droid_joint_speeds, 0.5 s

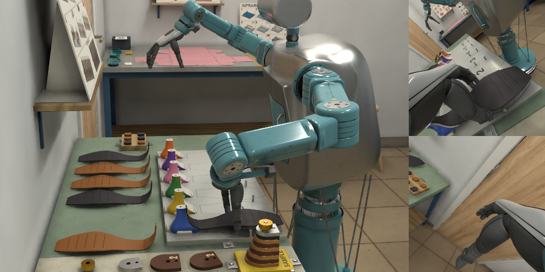R joints 114 81 -70 117 82 -85 36, 503 -378 210, 0 0 -100, 100 0 0, 96, tips 15 -12 123, 24 105 124, 6 106 125. L joints 103 84 -94 68 126 -101 -101, 395 533 42, -13 0 -99, 0 100 0, 68, tips 14 -4 125, 24 -89 125, 7 -86 125. Torso joints 167. Base. Camera 600 1602 602, -12 -94 -32, -99 12 2

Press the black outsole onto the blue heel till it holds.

[0.00, 0.00, 0.00, 0.00, 0.00, 0.00, 0.00, 0.00, 0.000, 0.000, 0.000, 0.000, 0.000, 0.000, 0.000, 0.000, 0.000, -0.04, -0.01, -0.01, -0.01, 0.01, 0.05, -0.03, 0.45, 0.001, 0.002, -0.001, 0.000, 0.000, 0.000, 0.000, -0.002, 0.001, 0.000, 0.000, 0.000, 0.000]
